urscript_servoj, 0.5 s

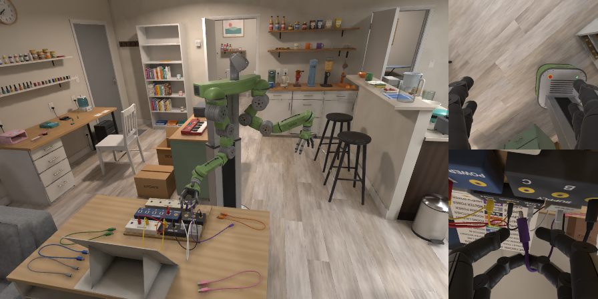R joints 74 -32 14 109 56 -33 -143, 285 -580 902, 59 -75 -29, 74 65 -18, 33, tips 19 -25 147, 18 24 146, -18 5 140, -18 -6 140. L joints 34 -39 94 63 74 -164 130, 363 385 980, 0 0 -100, 0 -100 0, 126, tips 18 74 147, 18 -74 147, -18 -74 147, -18 74 147. Torso joints 731. Base. Camera 1329 -1071 1775, -73 54 -43, 61 79 -4
servoj([1.2864, -0.5542, 0.2483, 1.9054, 0.9847, -0.5763, -2.5004]) # right
rq_move(189) # right
set_thumb([0.019, -0.025, 0.147]) # right
set_index([0.018, 0.024, 0.146]) # right
set_middle([-0.018, 0.005, 0.140]) # right
set_ring([-0.018, -0.006, 0.140]) # right
servoj([0.5864, -0.6842, 1.6457, 1.0975, 1.2910, -2.8566, 2.2750]) # left
rq_move(0) # left
set_thumb([0.018, 0.074, 0.147]) # left
set_index([0.018, -0.074, 0.147]) # left
set_middle([-0.018, -0.074, 0.147]) # left
set_ring([-0.018, 0.074, 0.147]) # left
set_torso([0.731])
set_base([0.000, 0.000, 0.0000])

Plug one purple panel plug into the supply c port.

servoj([1.2685, -0.5970, 0.4010, 1.9070, 0.7308, -0.8684, -2.0043]) # right
rq_move(188) # right
set_thumb([0.019, -0.024, 0.146]) # right
set_middle([-0.018, -0.006, 0.135]) # right
set_ring([-0.018, 0.005, 0.135]) # right
set_base([0.000, 0.000, 0.0006])
